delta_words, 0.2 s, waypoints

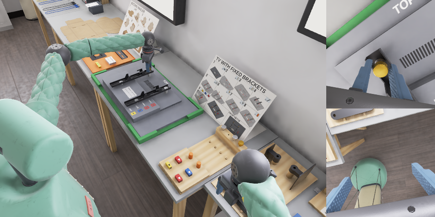R 210 729 335, 0 100 0, 54 0 -84, 110. L -90 928 1333, 0 100 -1, -25 -1 -97, 31. Camera 1019, 0 69 72, 100 0 0

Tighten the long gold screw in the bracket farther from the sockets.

R near 1 tipaway 0 L right 1 up 1 ccw 51
